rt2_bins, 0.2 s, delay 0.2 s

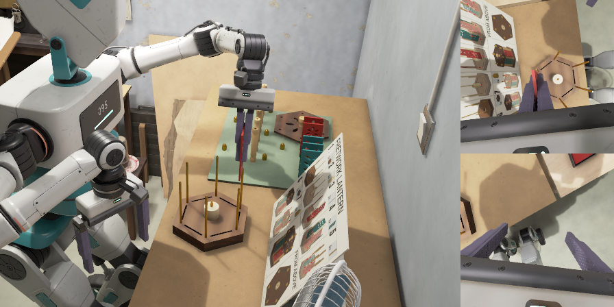R 318 -299 147, 0 0 -100, -50 -87 0, 128. L 512 -4 243, 5 -34 -94, -99 -14 0, 3. Base. Camera 735 -1008 948, -20 80 -56, 96 27 4

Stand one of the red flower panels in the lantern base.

0 128 128 128 128 128 128 0 128 129 93 128 128 128 255 128 128 128
